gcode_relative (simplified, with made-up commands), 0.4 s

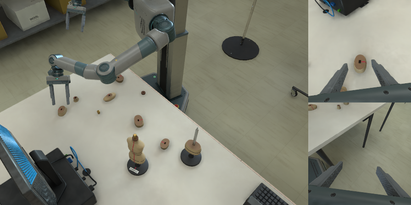R 492 -400 853, 42 47 -78, 75 -66 0, 108. L 774 199 787, 26 55 -79, 91 -42 0, 75. Base. Camera 751 1381 2048, -30 -56 -77, -89 46 0

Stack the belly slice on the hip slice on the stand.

T2 G91 G1 X6.1 Y13.2 Z-20.3 A0.0 B-0.1 C0.7 S75.5
